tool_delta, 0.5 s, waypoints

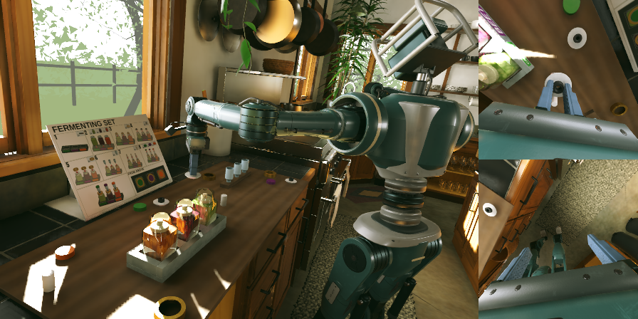R 581 222 1317, 0 100 0, 90 0 43, 110. L -118 329 942, -1 100 0, -26 0 97, 20. Base. Camera 476, 3 28 96, 99 -11 0

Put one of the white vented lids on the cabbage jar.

R500500500500500500500 L486369459501499500491 B500500500
